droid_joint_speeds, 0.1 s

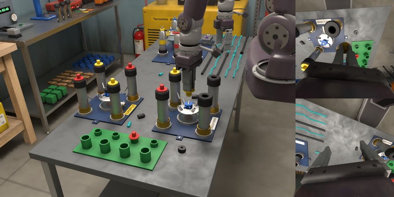R joints 39 9 40 111 0 19 -68, 287 -375 231, 0 0 -100, -49 87 0, 92. L joints -23 6 46 108 -2 19 11, 329 74 227, 1 1 -100, 24 97 1, 14. Torso joints 862. Base. Camera 99 947 681, 36 -80 -48, -92 -38 -6

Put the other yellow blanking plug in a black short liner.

[0.00, 0.00, 0.00, 0.00, 0.00, 0.00, 0.01, 0.03, -0.63, -0.34, -0.05, 0.31, 0.00, 0.07, 0.63, 0.92, 0.000, 0.000, 0.000, 0.00]
